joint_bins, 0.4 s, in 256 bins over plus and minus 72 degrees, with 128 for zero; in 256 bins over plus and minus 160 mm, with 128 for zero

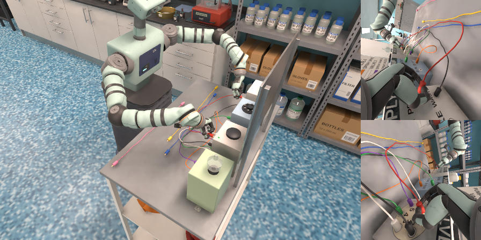R joints 66 60 -39 78 122 -76 -54, 628 -238 114, 46 0 -89, -1 100 0, 3, tips 14 27 90, 15 49 91, 5 38 53. L joints 84 55 -68 84 114 -54 -42, 624 107 105, 46 0 -89, -1 100 0, 3, tips 17 -28 91, 16 -49 91, 6 -38 52. Torso joints 226. Base. Camera 888 -904 864, -39 62 -68, 84 55 1

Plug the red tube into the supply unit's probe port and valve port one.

131 126 127 123 130 124 128 0 128 128 128 128 128 128 128 128 128 130 121 131 111 149 110 118 0 127 128 129 128 128 128 128 128 128 128 128 128 128
